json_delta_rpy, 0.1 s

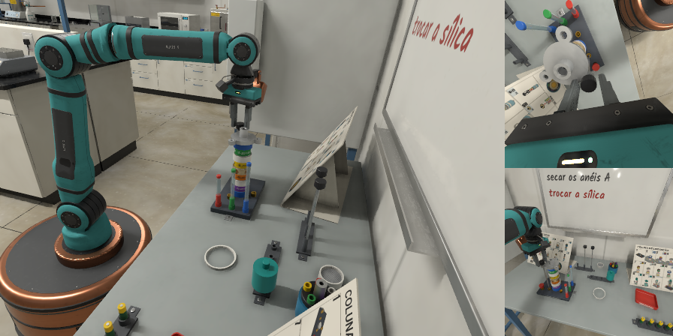R 679 42 248, 0 0 -100, -95 32 0, 36. Camera 855 -831 588, -12 87 -49, 98 18 7

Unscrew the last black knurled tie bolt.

{"arm": {"position": {"x": 0.4, "y": 0.8, "z": 0.4}, "rotation": {"roll": -0.1, "pitch": -0.2, "yaw": -11.9}}}
